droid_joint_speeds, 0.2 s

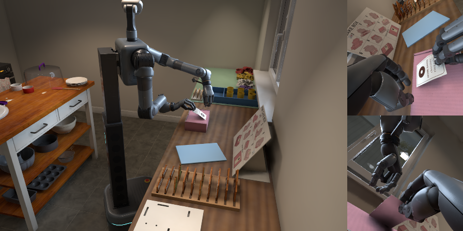R joints -4 11 -58 97 81 93 -85, 449 -94 132, 75 -51 -42, 33 -25 91, 0, tips 17 41 123, 24 53 124, 6 55 124, -13 52 121. L joints 59 25 -65 79 85 -57 -38, 552 -81 147, -1 3 -100, 5 100 3, 16, tips 16 -31 124, 25 -63 124, 6 -63 125, -13 -40 67. Torso joints 841. Base. Camera -268 -1627 891, 31 84 -44, 94 -34 2

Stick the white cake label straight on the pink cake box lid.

[-0.02, -0.06, -0.05, -0.18, -0.05, 0.06, 0.12, 1.00, 0.000, 0.000, 0.000, 0.000, 0.000, 0.000, 0.000, 0.000, 0.000, 0.000, 0.000, 0.000, -0.02, -0.02, -0.04, 0.04, -0.06, 0.04, 0.07, 0.83, 0.000, 0.000, 0.000, 0.000, 0.000, 0.000, 0.000, 0.000, 0.000, 0.000, 0.000, 0.000, 0.000, 0.000, 0.000, 0.00]
